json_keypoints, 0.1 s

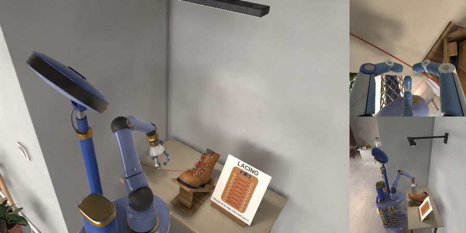R 434 198 924, -3 -36 -93, -8 -93 36, 23, tips 0 -20 132, 17 10 133, -17 10 133. Base. Camera -517 -618 2174, 65 50 -57, 62 -79 2
{"arm": {"points": [437.4, 241.1, 1036.4, 435.8, 218.6, 916.5, 432.4, 178.2, 932.1], "thumb": [0.0, -19.8, 132.5], "index": [17.2, 9.7, 133.0], "middle": [-17.1, 9.7, 132.8]}, "base": [0.0, 0.0, 0.000]}

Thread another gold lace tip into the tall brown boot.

{"arm": {"points": [438.2, 240.7, 1036.7, 436.2, 218.2, 916.9, 432.9, 177.8, 932.4], "thumb": [0.0, -20.3, 132.5], "index": [17.3, 9.7, 132.9], "middle": [-17.1, 9.7, 132.7]}}
